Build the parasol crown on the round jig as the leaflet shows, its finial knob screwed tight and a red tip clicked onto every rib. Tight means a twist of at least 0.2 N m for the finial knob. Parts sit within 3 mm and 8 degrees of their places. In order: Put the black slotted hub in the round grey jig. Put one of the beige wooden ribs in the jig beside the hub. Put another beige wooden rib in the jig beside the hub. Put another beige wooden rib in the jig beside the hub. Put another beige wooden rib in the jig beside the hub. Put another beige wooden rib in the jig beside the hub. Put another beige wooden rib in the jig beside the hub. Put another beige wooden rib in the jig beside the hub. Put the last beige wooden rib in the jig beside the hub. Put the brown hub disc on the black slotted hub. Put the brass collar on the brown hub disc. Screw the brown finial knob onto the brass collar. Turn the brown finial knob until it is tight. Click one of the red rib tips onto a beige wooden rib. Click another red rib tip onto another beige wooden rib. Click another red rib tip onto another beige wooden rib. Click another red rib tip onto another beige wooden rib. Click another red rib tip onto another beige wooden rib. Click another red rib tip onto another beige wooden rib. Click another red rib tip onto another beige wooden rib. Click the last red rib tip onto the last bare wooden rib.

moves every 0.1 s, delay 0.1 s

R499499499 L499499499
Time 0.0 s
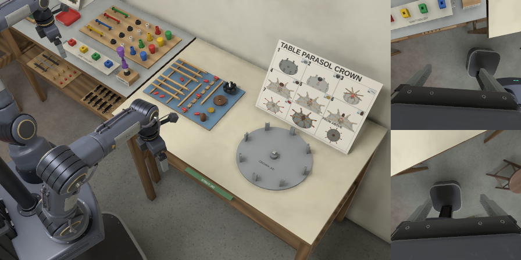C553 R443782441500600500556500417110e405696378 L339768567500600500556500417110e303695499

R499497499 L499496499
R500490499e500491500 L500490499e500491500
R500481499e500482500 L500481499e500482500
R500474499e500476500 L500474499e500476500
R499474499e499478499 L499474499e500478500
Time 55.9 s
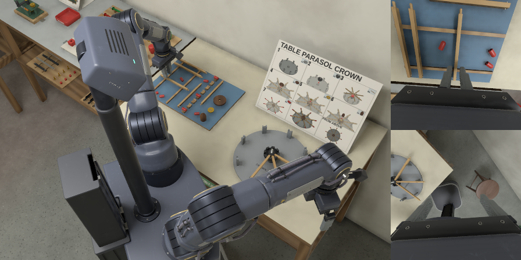C553 R559758379500600500520500402110e494680340 L441826580500600500437500422017e424713527

L500517499
L500519498
L500513499
L499506499
L499502499
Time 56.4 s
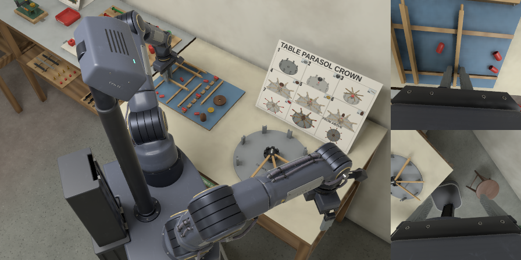C553 R559758379500600500520500402110e494680340 L441834580500600500437500422017e425717530

hold
L500499499501500500483
hold
hold
hold
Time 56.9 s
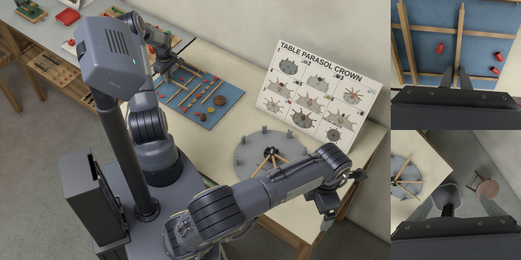C553 R559758379500600500520500402110e494680340 L441834580500600501437500422017e425717530

hold
hold
hold
hold
L500485498
L502471496500499500500
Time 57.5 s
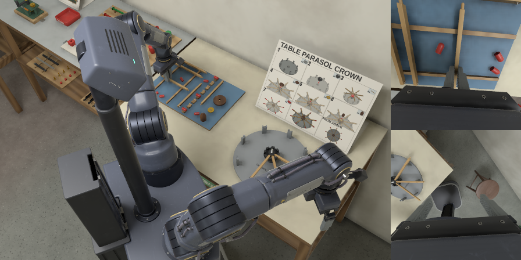C553 R559758379500600500520500402110e494680340 L441832580500600500437500422007e425716529

L513459487500498500500
L525458476499496500500
L538466466500494500500
L544479460500493500500
L548490457499492500500
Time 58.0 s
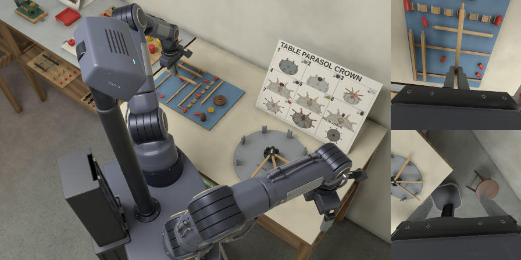C553 R559759379500600500520500402110e494680340 L456815567499600501444500417007e431700518

L549496456499491499500
L551499455500490499500
L550499455500490500500
L549499456500490500500
L551499455500489500500
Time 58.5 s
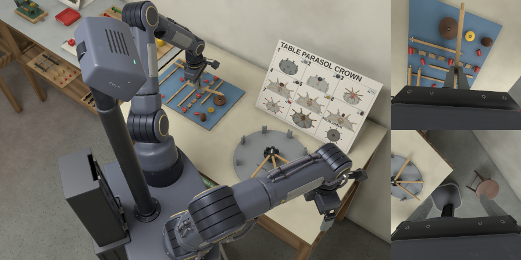C553 R559759379500600500520500402110e494680340 L481814543500600501459500409007e443694513

L550499456500488500500
L550499455499488500500e527502497
L550499455499488499500
L550499456500489499500
L550499456500489500500
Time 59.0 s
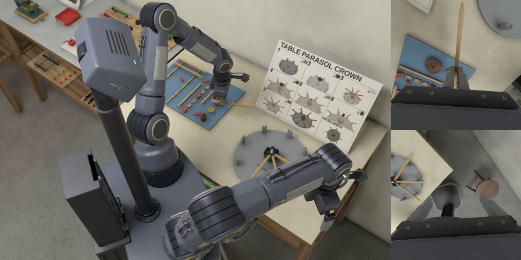C553 R559758379500600500520500402110e494680340 L506814520500600500478500402007e458695509

L550500455500489500500
L550500455500489500500
L550499455500489499500
L551499455500490499500
L550499456500491499500
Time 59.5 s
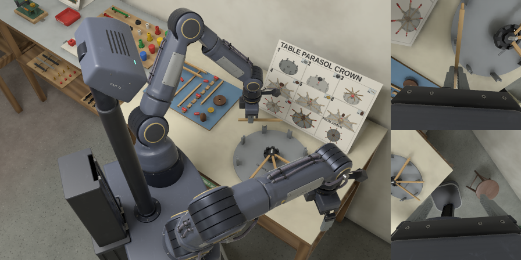C553 R560759379500600500520500402110e494680340 L532814496499600501497501400007e479698501

L549501457499492500500
L549502457499492500500
L545506460500494499500
L539510465500496499500
L527515476500497499500
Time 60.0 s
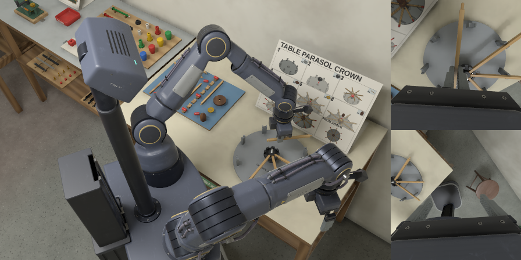C553 R560759379500600500520500402110e494680340 L556817474499600500509500400007e498707488

L514517487
L505512495
hold
hold
hold
hold
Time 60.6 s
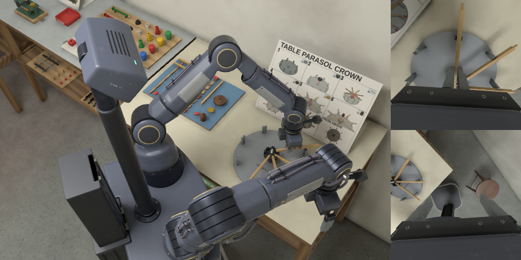C553 R560759379500600500520500402110e494680340 L560822470500600500511500401007e503711486

hold
L498499501
hold
hold
L499500501
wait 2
L499501500
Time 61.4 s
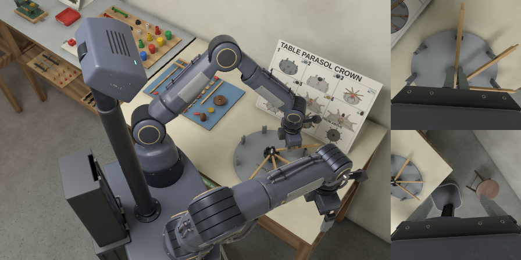C553 R560759379500600500520500402110e494680340 L560822471500600500511500401007e503711486

L499503500e502505504
L499504500
L499504500
L499504500
L499505500
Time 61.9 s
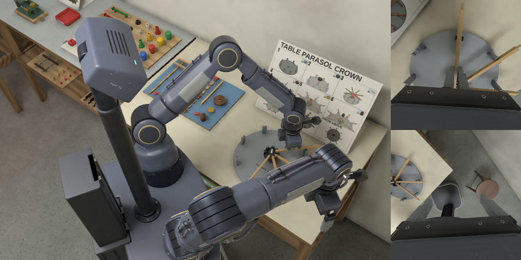C553 R560759379500600500520500402110e494680340 L560824471500600500511500401007e504713487

L499505500
L499504500
L499502500
hold
hold
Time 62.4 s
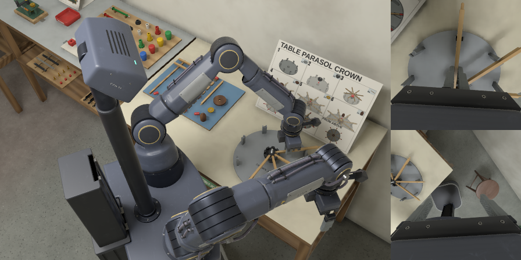C553 R560759379500600500520500402110e494680340 L560826471500600500511500401007e504714487

hold
L499500500500500500514
L499500500500500500510
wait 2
L499498500
L497487502
L493477507
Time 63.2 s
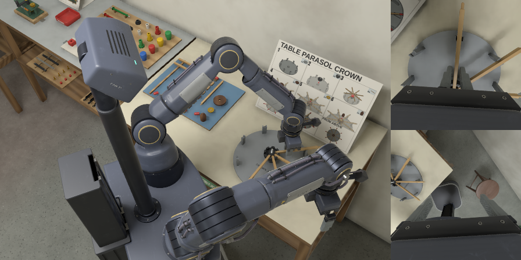C553 R560759379500600500520500402110e494680340 L559825471499600500511500401017e504713487

L481476523500502500500
L468484540500504500500
L460491551500505500500
L458496553500507500500
L458498553500508500500
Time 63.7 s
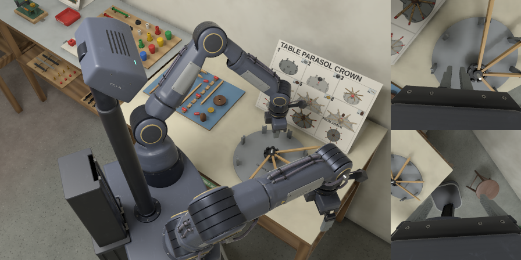C553 R559759379500600500520500402110e494680340 L545817491500600500503500400017e489704499

L458499552500509500500
L458499552500509501500
L457500553500510501500
L458500552500511500500
L457499553500511500500
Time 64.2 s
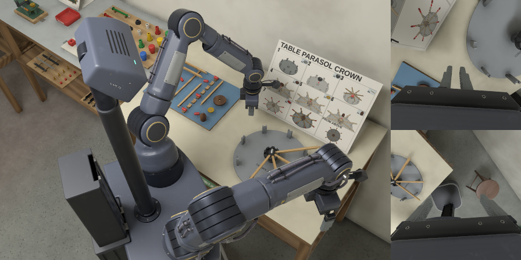C553 R560759379500600500520500402110e494680340 L524817519500600500486500401017e471702511

L457499553501511500500
L457499553501511500500
L459499552500512500500e468507516
L458499553500512500500e469509516
L457499553500512500500
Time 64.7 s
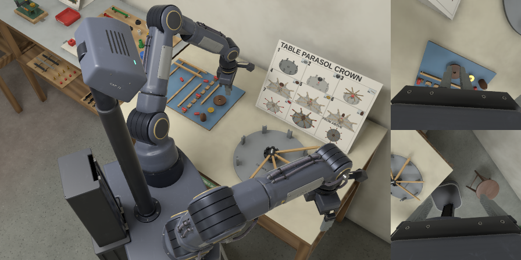C553 R559759379500600500520500402110e494680340 L504817547500600500466500406017e454704520

L458499552501511500500
L459500551501511500500
L459500551500510500500
L457499553500510500500
L459499551501509500500
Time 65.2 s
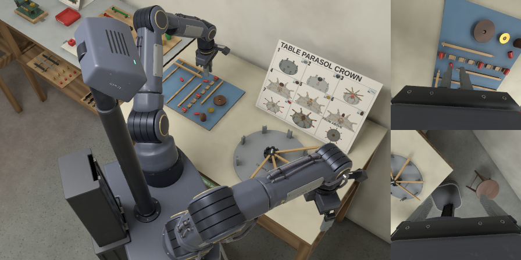C553 R559758379500600500520500402110e494680340 L483817576500600500449500414017e443711527

L458501551501508500500
L460504550500508500500
L462509547500507500500
L467514541501505500500
L478518527
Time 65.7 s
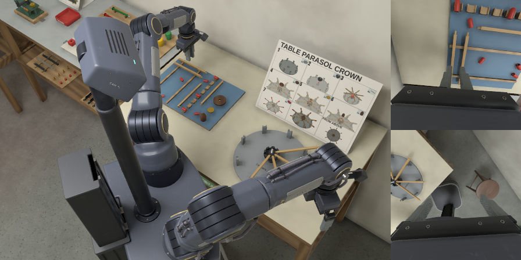C553 R559758379500600500520500402110e494680340 L464821602500600499438500421017e437728536

L488519514501501500500
L496513504
hold
hold
hold
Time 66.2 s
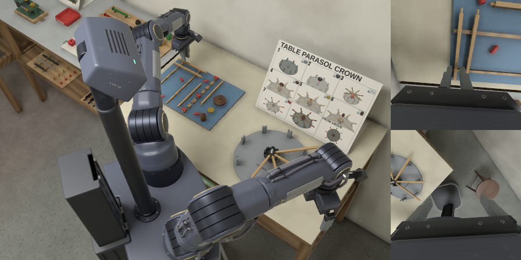C553 R559758379500600500520500402110e494680340 L461826606500600500438500422017e437735539

hold
hold
L501498498
hold
L501498498
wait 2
L499508499
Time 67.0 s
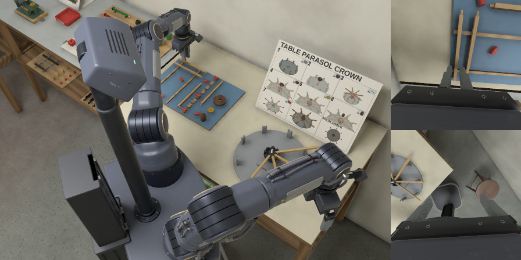C553 R559758379500600500520500402110e494680340 L461826605500600500438500422017e437734538

L499517499
L499519499
L499514499
L499506498
hold
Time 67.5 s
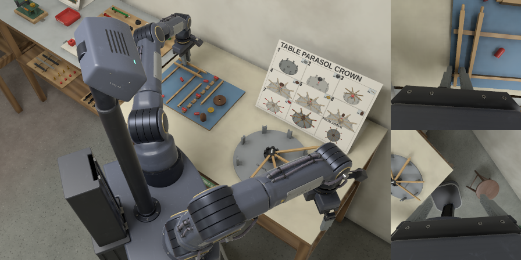C553 R559758379500600500520500402110e494680340 L461834605500600500438500422017e438739540

hold
L500499499500500500483
hold
hold
hold
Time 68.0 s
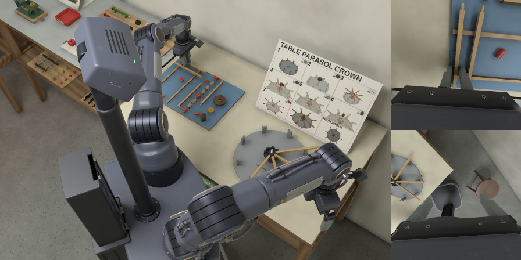C553 R559758379500600500520500402110e494680340 L461834605500600500438500422012e438739540

hold
hold
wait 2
L500486499
L502472496
L509460486500496500500
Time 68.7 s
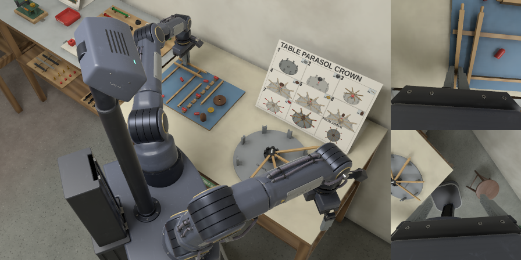C553 R559758379500600500520500402110e494680340 L461831605500600500438500422007e438735539

L518457474500492500500e499457484
L528465461500488500500e502455481
L535477452499486500500
L538489449499484500500
L539495448500482500500
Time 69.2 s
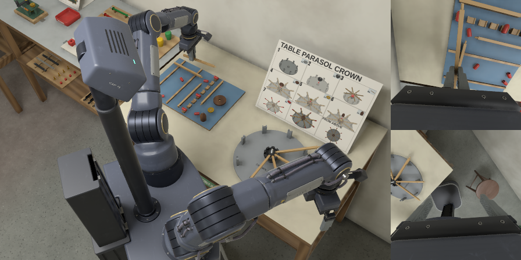C553 R559758379500600500520500402110e494680340 L474815588500600500453500412007e440714529

L539498447500481500500
L539498448499480500500
L539499449499479499500
L540499448500478499500
L538499449500477500500
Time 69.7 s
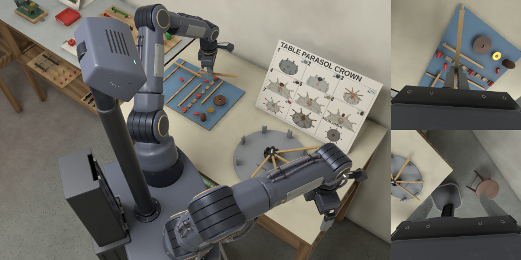C553 R559759379500600500520500402110e494680340 L494814560500600500487500401007e450703520

L538499449500477500500
L539499449499477500500
L540499450500477500500
L540499450500477500500e528497486
L541499448500478500500
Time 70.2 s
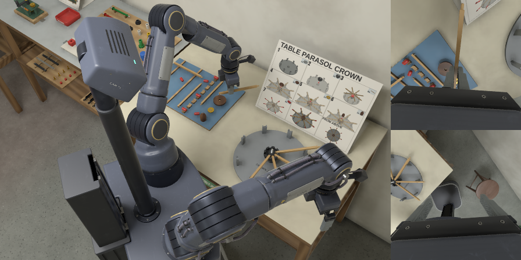C553 R559759379500600500520500402110e494680340 L513814534500600500528501404007e464699512

L541499448499478499500
L540500450500479499500
L541500449500480500500
L541499450500482500500
L540500451500483499500
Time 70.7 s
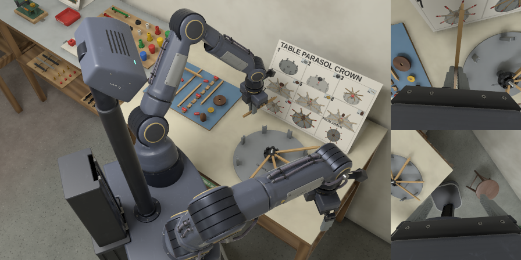C553 R560759379500600500520500402110e494680340 L534814506499600500561501421007e482699500

L539502451500485499500
L536506455500488500500
L532510461499491500500
L522515473499495499500
L512517485500498499500
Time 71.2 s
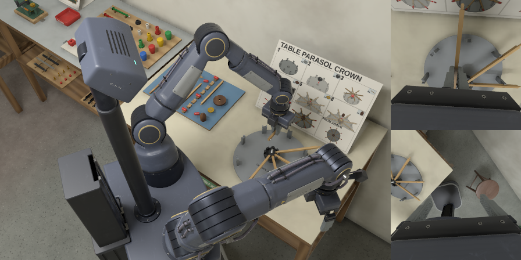C553 R560759379500600500520500402110e494680340 L552818483499600500577501436007e497705487

L504511495
hold
hold
hold
hold
hold
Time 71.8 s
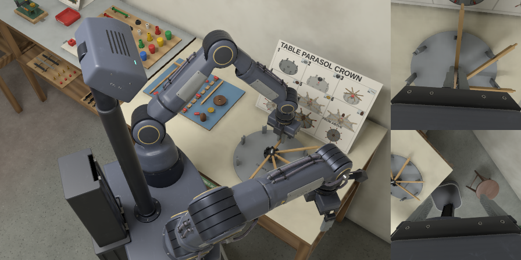C553 R560759379500600500520500402110e494680340 L554822481500600500577500437007e499707486

L498500501
hold
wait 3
L499501500
L499503501
L499505501500499500500
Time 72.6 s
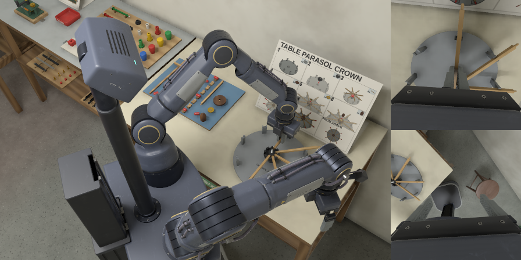C553 R560759379500600500520500402110e494680340 L554823481500600500577500437007e500707486

L499504500
L499504500
L499504500
L499505500
L499504500
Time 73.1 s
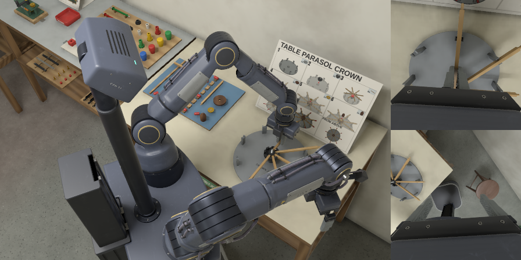C553 R560759379500600500520500402110e494680340 L554825481500600500578500437007e501709486

L499502500
hold
hold
L499500500500500500514
L499500500500500500510
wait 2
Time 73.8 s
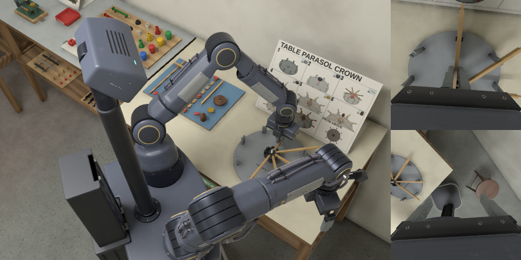C553 R560759379500600500520500402110e494680340 L554826481500600500578500437021e501709486

hold
hold
L498492501
L496481503
L486476514500502500500e480485512
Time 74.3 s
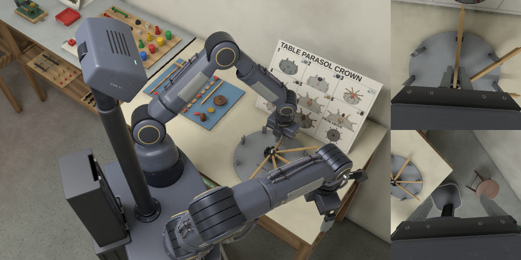C553 R560759379500600500520500402110e494680340 L554823482500600500578500437017e499707486

L472480531500506500500
L460488544500511500500
L456494548500514500500
L454498551500517500500
L453499551500519500500
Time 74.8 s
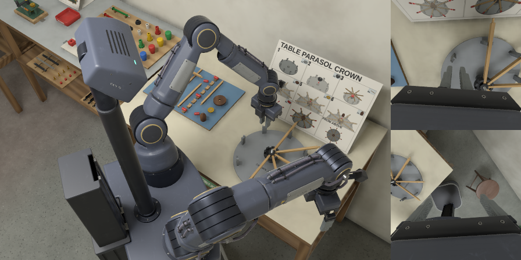C553 R559759379500600500520500402110e494680340 L536817503500600500564500423017e483700500

L454499550500521500500
L455499548500522501500
L455500549500523501500
L454500550500524500500
L455499550500525500500
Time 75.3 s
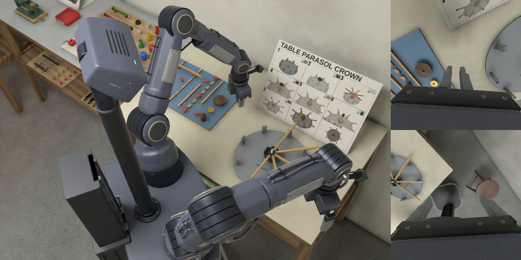C553 R559759379500600500520500402110e494680340 L513817530500600500529500404017e464700513

L455499550501525500500
L456499549501525500500
L455499550500525500500
L455499549500525500500e469512516
L454500549500525500500
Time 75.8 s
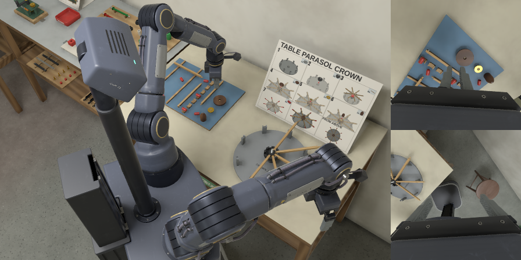C553 R559758379500600500520500402110e494680340 L491817557500600499485500401017e448704521

L453500550501524500500
L455500550501522500500
L455500550501520500500
L454501550500519500500
L457506546500516500500
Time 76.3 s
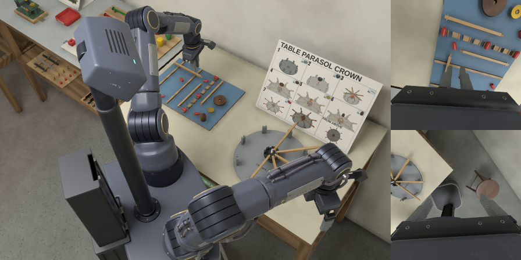C553 R559758379500600500520500402110e494680340 L469817584500600499449500414017e435714529

L461512542501513500500
L471517531501509500500
L482520519
L493516508
L497508502
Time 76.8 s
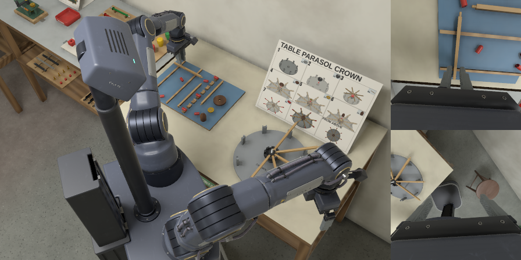C553 R559758379500600500520500402110e494680340 L456826599500600499437500422017e432728536

hold
L500499498
hold
L500504499
L500512499
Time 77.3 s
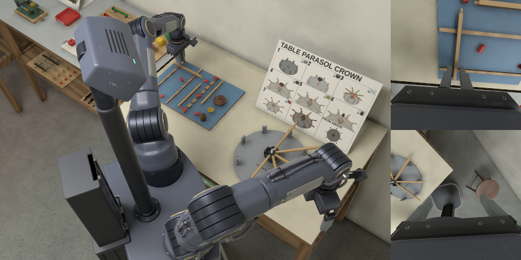C553 R559758379500600500520500402110e494680340 L456827599500600500438500422017e432728536

L500517498
L500516499
L499510499
L499504499
hold
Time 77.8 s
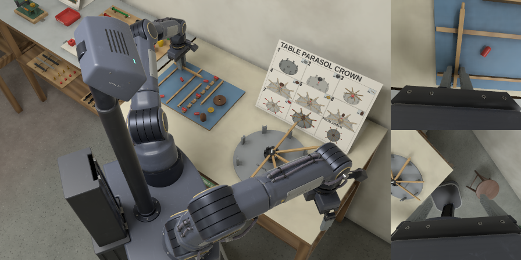C553 R559758379500600500520500402110e494680340 L456834599500600500438500422017e432733538

hold
L500499499500500500483
hold
hold
L499498498
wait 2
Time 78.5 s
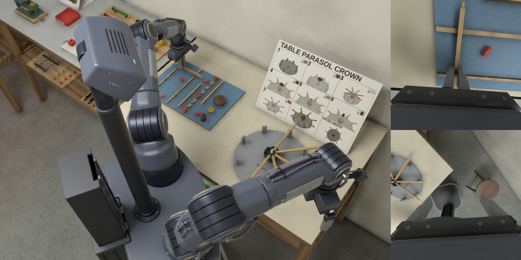C553 R559758379500600500520500402110e494680340 L456834599500600500438500422007e432732538

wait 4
L500498498
hold
hold
L500499499
hold
L500497499
L500485498
L502472495500499500500
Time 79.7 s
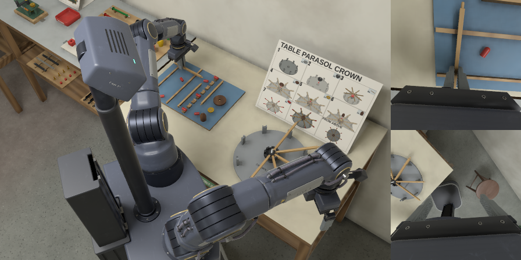C553 R559758379500600500520500402110e494680340 L456833599500600500438500422007e432731537

L510460486500493500500
L520458474500486500500
L530466462500480500500e508460479
L537477453500476500500
L540489449499473500500
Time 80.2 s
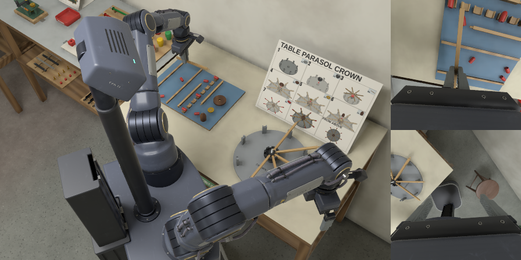C553 R559759379500600500520500402110e494680340 L465816587500600501456501410007e435712528

L542495447499469500500
L541499448499467500500
L540499449500466500500
L540498449500465499500
L540499449500464499500
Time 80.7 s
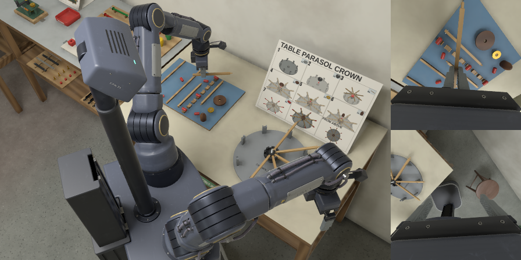C553 R559758379500600500520500402110e494680340 L486814559500600500512501401007e447700518

L540499449500463500500
L541499448500462500500
L541499448499462500500
L540499449499462499500
L540499449500464500500e531496483
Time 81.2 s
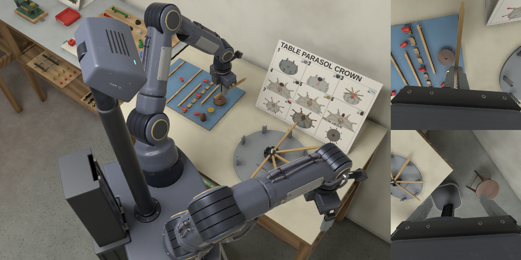C553 R560759379500600500520500402110e494680340 L506814533500600500570500429007e462696509

L541499448500465500500
L541500448500467500500
L541500448500468499500
L540500449500471499500
L540502449500473499500
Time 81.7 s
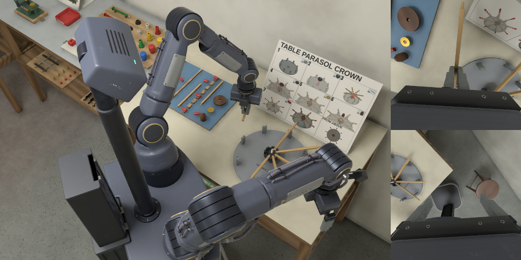C553 R560759379500600500520500402110e494680340 L527814505500600501598500481007e479695495

L537506454500479500500
L533511458500483500500
L523515471500490499500
L512517483
L504511494
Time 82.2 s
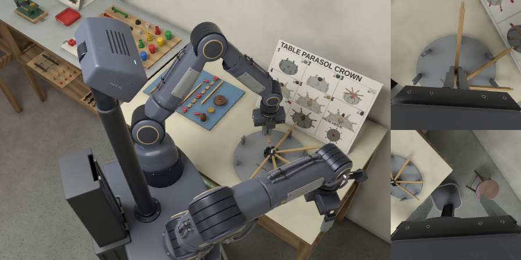C553 R560759379500600500520500402110e494680340 L543819485500600501599500510007e494700483

hold
hold
hold
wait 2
L498500501
hold
